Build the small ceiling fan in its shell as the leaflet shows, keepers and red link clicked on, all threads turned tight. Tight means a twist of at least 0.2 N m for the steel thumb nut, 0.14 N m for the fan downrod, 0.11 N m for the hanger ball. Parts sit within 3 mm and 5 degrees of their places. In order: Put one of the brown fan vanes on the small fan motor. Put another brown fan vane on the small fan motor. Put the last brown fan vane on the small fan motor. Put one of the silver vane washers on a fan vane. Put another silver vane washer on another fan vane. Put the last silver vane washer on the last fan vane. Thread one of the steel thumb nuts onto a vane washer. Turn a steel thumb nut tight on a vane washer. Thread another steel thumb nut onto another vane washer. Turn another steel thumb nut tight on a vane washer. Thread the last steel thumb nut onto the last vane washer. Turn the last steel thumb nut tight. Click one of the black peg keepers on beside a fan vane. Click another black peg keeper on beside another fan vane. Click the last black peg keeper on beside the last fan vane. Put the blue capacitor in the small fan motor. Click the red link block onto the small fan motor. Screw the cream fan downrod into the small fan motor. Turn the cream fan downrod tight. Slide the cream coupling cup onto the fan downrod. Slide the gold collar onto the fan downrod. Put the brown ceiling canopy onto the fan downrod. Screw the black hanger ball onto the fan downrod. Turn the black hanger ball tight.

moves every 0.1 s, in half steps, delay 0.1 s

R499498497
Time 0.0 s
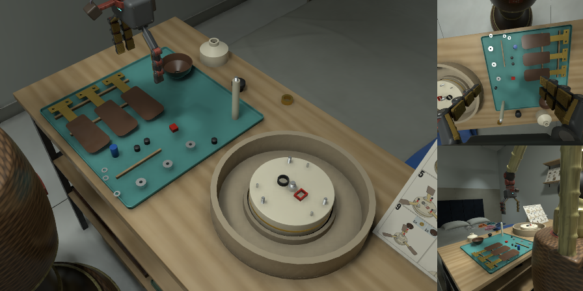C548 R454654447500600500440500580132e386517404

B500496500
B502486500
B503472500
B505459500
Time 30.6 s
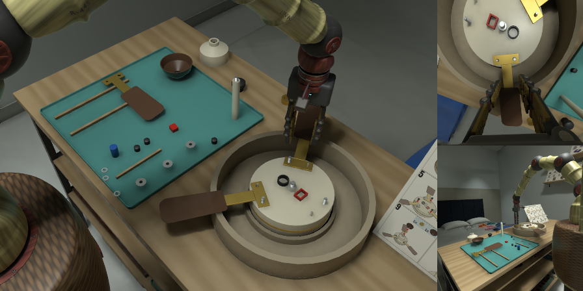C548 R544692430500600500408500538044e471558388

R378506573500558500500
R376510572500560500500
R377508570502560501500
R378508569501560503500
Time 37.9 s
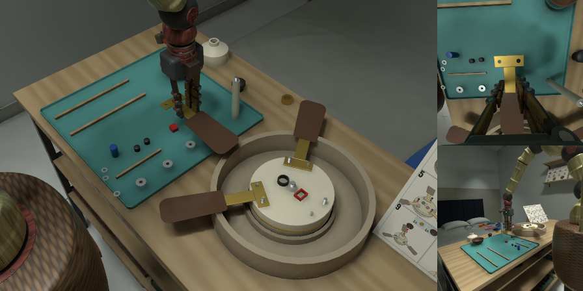C548 R478692451499600501575500566027e436541399

R599484404
R599484404
R600484402
R600484402
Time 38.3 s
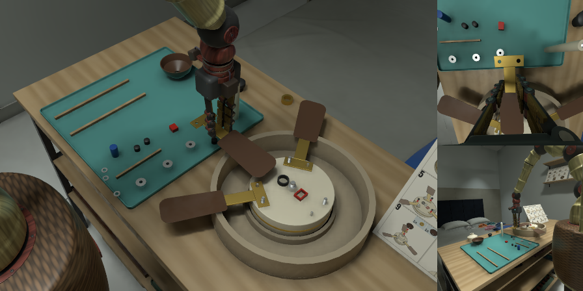C548 R498689431499600501575500566027e446539388

R600486402
R599486404
R599484404
R601484405
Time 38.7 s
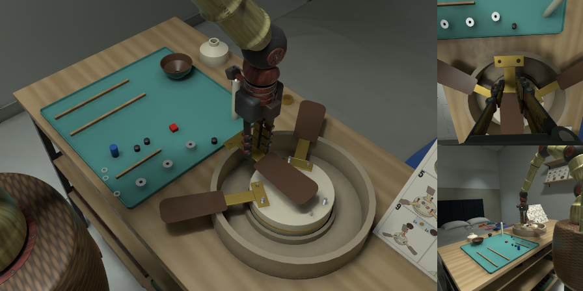C548 R519687412499600501575500566027e455540378

R599484404
R601484405
R599484404
R598486406
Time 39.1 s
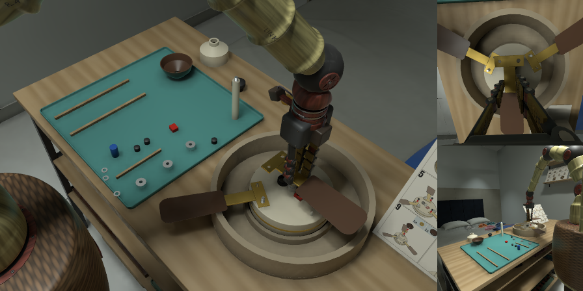C548 R539684392499600501575500566027e465542368

R595490409
R576512426
R553536449
R524544476
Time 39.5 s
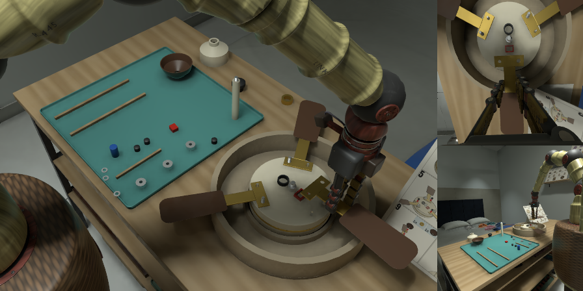C548 R557685375498600501575500566027e475549359

R508536492
R497518501
hold
hold
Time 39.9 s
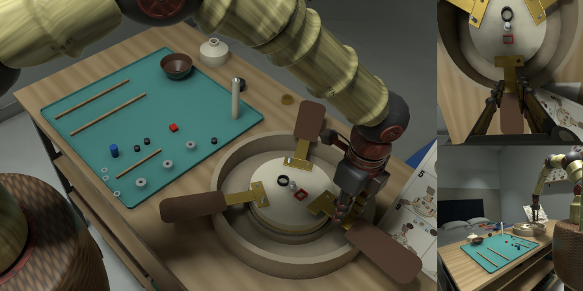C548 R559692373499600500575500566027e479554358

hold
hold
hold
R497496503
R495496502
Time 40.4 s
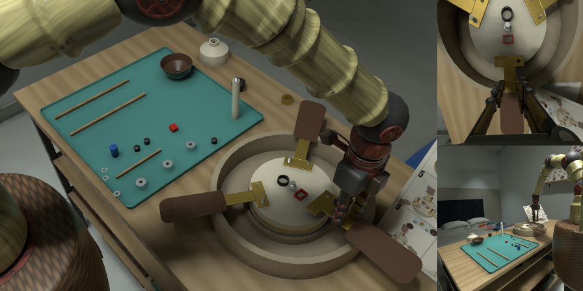C548 R559692373499600501575500566027e480555358

R495496502
hold
hold
hold
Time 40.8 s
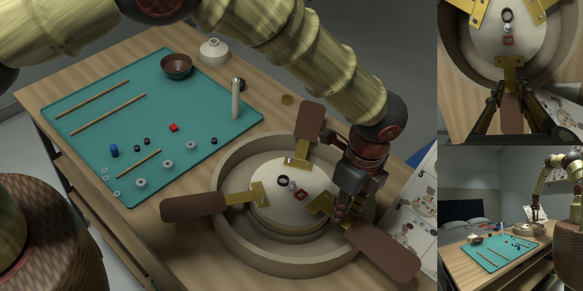C548 R559692373499600501575500566027e479554358

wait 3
R497502501498498499500
R497508501
R497510501
R497508501
